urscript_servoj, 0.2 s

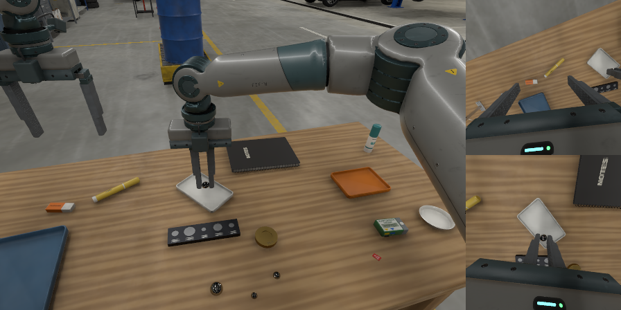R joints 106 9 -104 87 -73 80 -105, 605 38 61, -1 0 -100, 0 -100 0, 19. L joints 117 45 -104 86 109 -97 40, 644 331 198, 0 0 -100, 0 -100 0, 128. Torso joints 598. Camera 144 -3 487, 80 -5 -60, -6 -100 0
servoj([1.8515, 0.1586, -1.8174, 1.5262, -1.2794, 1.3932, -1.8329]) # right
rq_move(217) # right
servoj([2.0493, 0.7819, -1.8092, 1.4977, 1.8953, -1.6988, 0.6976]) # left
rq_move(0) # left
set_torso([0.598])

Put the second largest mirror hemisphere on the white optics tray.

servoj([1.8169, 0.1280, -1.8275, 1.4386, -1.3045, 1.3857, -1.8843]) # right
rq_move(220) # right
servoj([2.0498, 0.7823, -1.8089, 1.4992, 1.8960, -1.6992, 0.6987]) # left
